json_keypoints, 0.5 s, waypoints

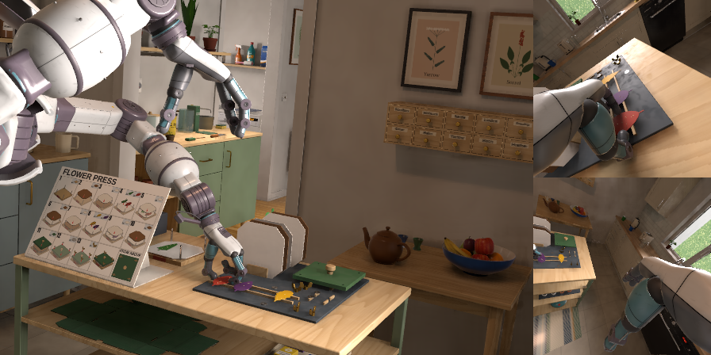R 392 -514 532, 1 -1 -100, 100 0 1, 119, tips 21 -14 152, 30 130 154, 6 130 155. L 633 52 11, 0 0 -100, -70 71 0, 23, tips 24 -28 134, 25 -88 135, 9 -54 93. Base. Camera 69 -1783 687, 34 92 -18, 94 -33 8
{"right": {"points": [391.3, -513.0, 652.3, 323.0, -514.2, 531.7, 462.0, -514.1, 533.0], "thumb": [21.3, -13.6, 151.9], "index": [29.9, 129.6, 153.6], "middle": [5.8, 130.3, 154.5]}, "left": {"points": [633.1, 52.4, 131.5, 618.4, 67.2, 11.4, 648.5, 36.8, 11.6], "thumb": [24.1, -27.8, 133.8], "index": [25.4, -87.8, 135.5], "middle": [8.5, -54.0, 92.9]}, "base": [0.0, 0.0, 0.000]}

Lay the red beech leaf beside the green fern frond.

{"right": {"points": [392.8, -513.7, 651.9, 323.2, -513.8, 532.0, 462.2, -513.7, 531.8], "thumb": [21.3, -13.5, 151.9], "index": [30.0, 129.5, 153.6], "middle": [5.7, 130.2, 154.5]}, "left": {"points": [633.1, 52.5, 130.9, 620.1, 65.6, 10.8, 646.6, 38.8, 10.9], "thumb": [24.1, -31.1, 132.5], "index": [25.3, -84.8, 134.2], "middle": [8.5, -53.4, 85.6]}, "base": [0.0, -0.3, 0.000]}
